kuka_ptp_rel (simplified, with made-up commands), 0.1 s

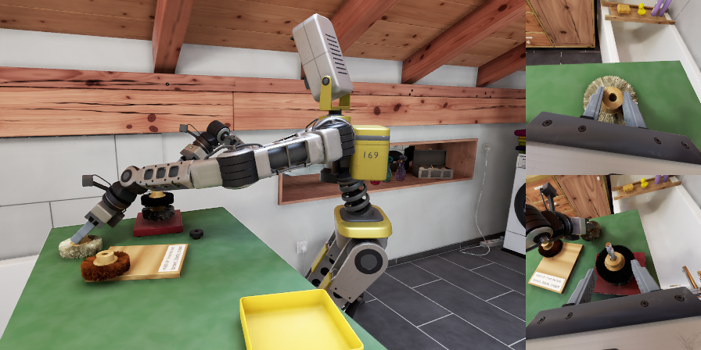R joints 65 -4 -57 83 -150 75 31, 547 154 159, 61 46 -64, 60 -80 0, 62. L joints 79 43 -89 58 -126 43 46, 703 389 45, 70 18 -69, 25 -97 0, 33. Torso joints 390. Base. Camera 117 1124 374, 14 -97 -20, -99 -14 0

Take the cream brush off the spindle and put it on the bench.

R: PTP_REL {A1 0.03, A2 -0.51, A3 -0.20, A4 -1.75, A5 -0.08, A6 -1.25, A7 -0.47}
L: GRIP(23.2)
